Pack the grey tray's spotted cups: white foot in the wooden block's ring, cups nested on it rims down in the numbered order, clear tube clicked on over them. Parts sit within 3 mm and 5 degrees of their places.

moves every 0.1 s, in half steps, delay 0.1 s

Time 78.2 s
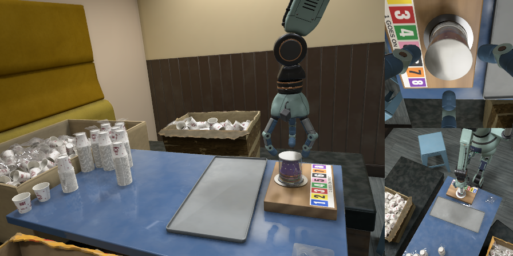C517 R553573429500600500439500579069t500458647i537521646m463521647e595436418

R500518500
R500520500
R500518500
R500514500
hold
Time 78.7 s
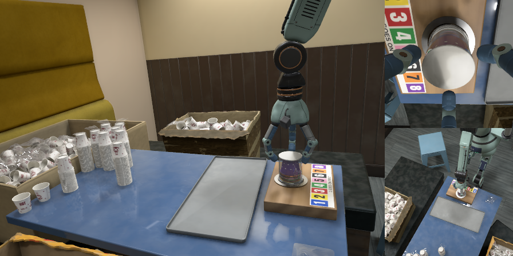C517 R552578429500600500439500579069t500458647i537521646m463521647e593439419

hold
hold
Rt500505500i496498500m504497500
hold
Rt500505500i496498500m504497500
Rt500501500i499499500m501500500
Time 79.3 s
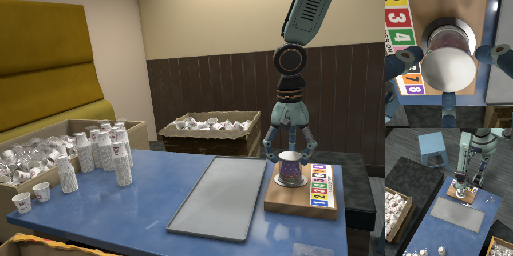C517 R552579429500600500439500579063t500461647i535520646m465520647e593440419

Rt500504499i495497499m505497499
Rt500504499
R500498500
R500496500t500504499m503498499
R500496500
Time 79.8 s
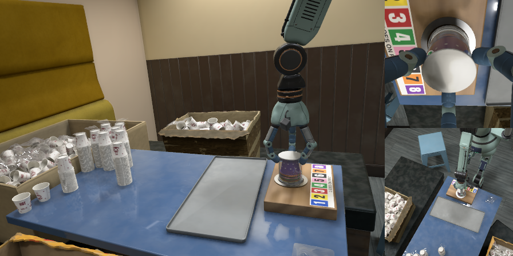C517 R553578429500600500439500579055t500464646i532518646m470517646e593439419

Rt500503500
R500498500i496497500m503499500
hold
hold
hold
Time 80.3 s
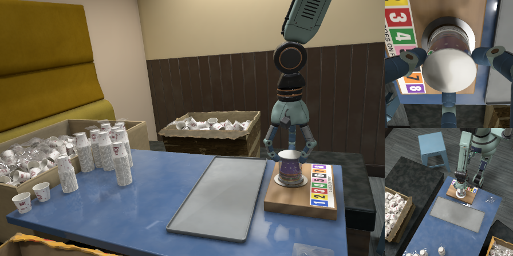C517 R553578429500600500439500579055t500465647i531518647m470517646e593439419

R500498500t500502499i498498499m501499499
R500496500i499498499m501500499
Rt500501500
R500498500t500502500i498498499m502499500
R500498500t500503500i496497499
Rt500504499m503498500
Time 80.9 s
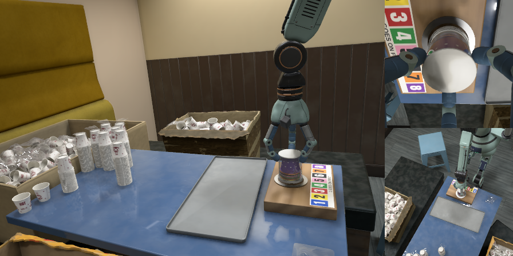C517 R553577429500600500439500579056t500464647i532518646m470518646e594438419

hold
Ri496498499
Rt500502499i497498499m502499499
R500502500
R501502498
